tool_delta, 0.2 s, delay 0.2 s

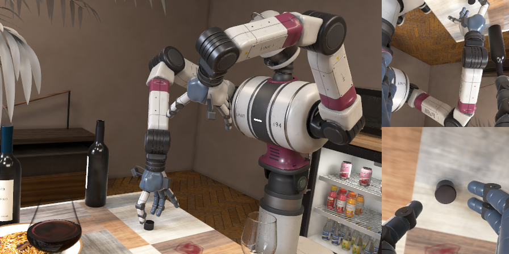R -74 492 1177, 0 100 0, 56 0 83, 58, tips 0 -39 145, 23 37 147, 0 37 147, -23 102 129. L 38 144 1008, -6 70 71, -100 0 -9, 126, tips 0 76 145, 23 -74 147, 0 -74 147, -23 -74 147. Camera 540, 2 17 99, 99 -10 0

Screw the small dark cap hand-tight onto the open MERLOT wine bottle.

R501500530500500500486t500508500i500492500m500492500r500500500 L500499500
